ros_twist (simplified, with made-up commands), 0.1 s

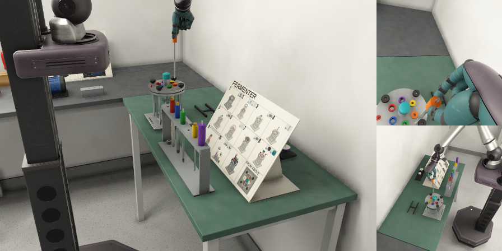R 451 288 406, -23 14 -96, 53 85 0, 6, tips 16 32 124, 16 60 125, 7 45 63, -10 43 56, -22 41 51. Base. Camera 75 -1169 711, 26 86 -43, 96 -28 0

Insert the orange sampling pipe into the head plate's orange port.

twist: {linear: {x: 0.002, y: 0.021, z: -0.061}, angular: {x: 0.01, y: -0.02, z: 0.09}}
gripper: {position: 0.000}
thumb: {thumb_x: 0.000, thumb_y: 0.000, thumb_z: 0.000}
index: {index_x: 0.000, index_y: 0.000, index_z: 0.000}
middle: {middle_x: 0.000, middle_y: 0.000, middle_z: 0.000}
ring: {ring_x: 0.000, ring_y: 0.000, ring_z: 0.000}
little: {little_x: 0.000, little_y: 0.000, little_z: 0.000}
cmd_vel: {linear: {x: 0.000, y: 0.000}, angular: {z: 0.00}}
